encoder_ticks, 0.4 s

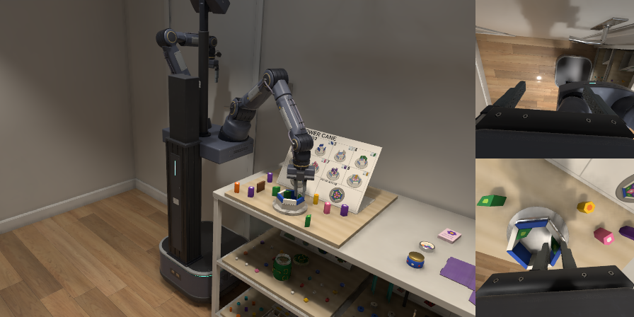R joints 119 37 12 78 3 45 -143, -107 -686 89, 3 -5 -100, 50 -86 6, 21. L joints 19 -19 21 112 -14 86 2, 268 267 400, 0 0 -100, 0 -100 0, 110. Torso joints 581. Base. Camera -1333 -1413 776, 70 62 -36, 67 -74 4
3397,2463,2184,2940,2083,2556,425,21,2262,1834,2285,3323,1893,3025,2070,110,581,0,0,2048

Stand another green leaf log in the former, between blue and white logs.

3389,2445,2178,2950,2086,2560,450,34,2262,1834,2285,3323,1893,3025,2070,110,581,0,0,2048
